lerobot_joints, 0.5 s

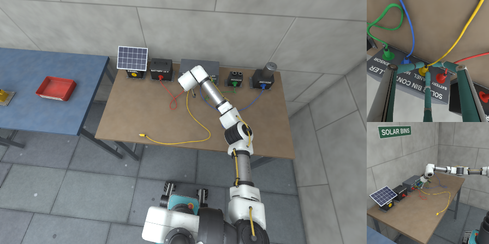R joints 83 2 -63 53 -145 77 139, 842 78 51, 60 -3 -80, 6 100 1, 25, tips 0 -19 199, 17 10 200, -17 10 200. Torso joints 264. Base. Camera 138 8 946, 41 8 -91, 18 -98 0
{"j1.pos": 82.9, "j2.pos": 1.9, "j3.pos": -62.8, "j4.pos": 53.4, "j5.pos": -145.1, "j6.pos": 76.9, "j7.pos": 139.0, "grip.pos": 15, "thumb_x.pos": 0.0, "thumb_y.pos": -18.7, "thumb_z.pos": 199.2, "index_x.pos": 17.1, "index_y.pos": 9.8, "index_z.pos": 199.8, "middle_x.pos": -16.5, "middle_y.pos": 9.5, "middle_z.pos": 199.8, "t1.pos": 264.4, "forward.pos": 0.0, "left.pos": 0.0, "turn_left.pos": 0.0}

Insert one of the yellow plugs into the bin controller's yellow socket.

{"j1.pos": 82.2, "j2.pos": 7.8, "j3.pos": -63.5, "j4.pos": 72.8, "j5.pos": -140.5, "j6.pos": 84.6, "j7.pos": 139.9, "grip.pos": 19, "thumb_x.pos": 0.0, "thumb_y.pos": -22.7, "thumb_z.pos": 200.2, "index_x.pos": 20.1, "index_y.pos": 11.9, "index_z.pos": 199.8, "middle_x.pos": -19.5, "middle_y.pos": 11.5, "middle_z.pos": 199.8, "t1.pos": 264.4, "forward.pos": 0.1, "left.pos": 0.0, "turn_left.pos": 0.0}
